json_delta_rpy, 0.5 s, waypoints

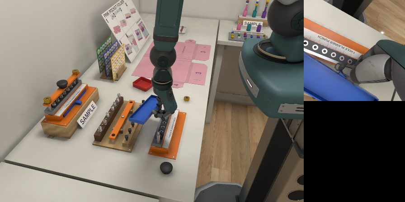R 404 -15 927, 53 -29 -80, -70 38 -60, 0, tips 47 48 119, 20 45 120, 5 42 113. Base. Camera 365 656 1486, 6 -79 -60, -100 -8 0

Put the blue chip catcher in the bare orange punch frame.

{"arm": {"position": {"x": -13.3, "y": -5.1, "z": 0.0}, "rotation": {"roll": 0.0, "pitch": 0.1, "yaw": 10.7}, "thumb": {"thumb_x": -5.4, "thumb_y": 2.2, "thumb_z": 0.5}, "index": {"index_x": 0.1, "index_y": -1.1, "index_z": -0.5}, "middle": {"middle_x": 0.0, "middle_y": 0.2, "middle_z": 0.3}}, "base": {"forward": 0.0, "left": 0.0, "turn_left": -0.1}}
